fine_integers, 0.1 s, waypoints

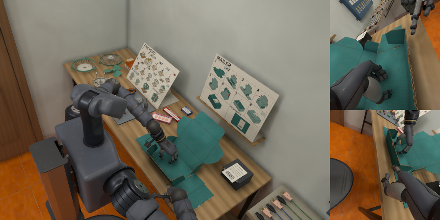R 305 -186 32, -8 -10 -99, 59 80 -13, 0, tips 38 83 85, 25 144 95, 5 40 64, -10 37 59, -21 38 55. L 457 48 17, 0 1 -100, -51 86 1, 30, tips 14 -22 124, 20 -67 124, 4 -67 124, -13 -71 122, -28 -73 109. Base. Camera -190 -647 1211, 49 57 -66, 81 -58 9
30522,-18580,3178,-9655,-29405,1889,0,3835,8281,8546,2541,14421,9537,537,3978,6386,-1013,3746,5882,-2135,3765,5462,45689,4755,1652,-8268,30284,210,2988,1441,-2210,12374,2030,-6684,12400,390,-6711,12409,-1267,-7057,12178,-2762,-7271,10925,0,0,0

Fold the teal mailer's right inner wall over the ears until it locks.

29867,-21555,3378,-9146,-29637,1580,0,3845,8277,8556,2652,14397,9582,539,3985,6387,-1009,3718,5907,-2118,3788,5438,45521,5104,-344,-8293,30332,384,1453,1551,-3423,12172,2041,-6424,12406,393,-6719,12406,-1265,-7071,12182,-2762,-7285,10926,5,1,4
